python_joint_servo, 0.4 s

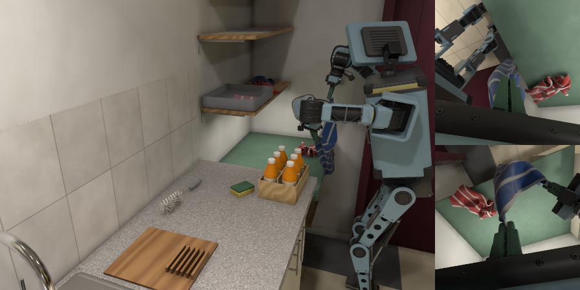R joints 138 35 -89 127 114 -91 -81, 313 -111 1217, 20 0 -98, 11 99 2, 2. L joints 110 30 -103 112 -68 63 -52, 346 36 1018, -26 -32 -91, 80 -60 -2, 2. Torso joints 495. Base. Camera 99 1811 1659, 39 -85 -36, -91 -41 -2
right.servo_j([2.408, 0.609, -1.545, 2.215, 1.998, -1.580, -1.421])
right.gripper.move(0.002)
left.servo_j([1.917, 0.532, -1.802, 1.961, -1.187, 1.107, -0.911])
left.gripper.move(0.002)
torso.move(0.495)
base.move(0.000, 0.000, 0.000)

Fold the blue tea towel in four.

right.servo_j([2.405, 0.612, -1.611, 2.195, 2.024, -1.583, -1.197])
right.gripper.move(0.004)
left.servo_j([2.042, 0.597, -1.828, 2.084, -1.254, 1.132, -0.670])
left.gripper.move(0.000)
